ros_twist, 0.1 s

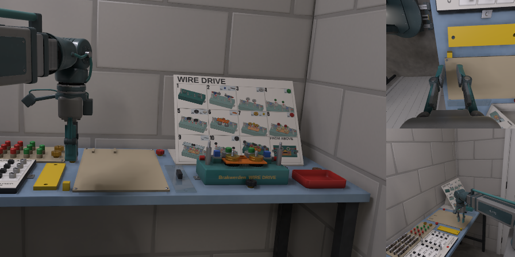R 517 -214 86, 0 -1 -100, 100 0 0, 27. Base. Camera -416 -305 331, 96 -20 -19, -19 -98 6

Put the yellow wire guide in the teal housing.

twist: {linear: {x: -0.005, y: 0.007, z: -0.060}, angular: {x: 0.04, y: -0.04, z: -0.03}}
gripper: {position: 0.027}
cmd_vel: {linear: {x: 0.000, y: 0.000}, angular: {z: 0.00}}
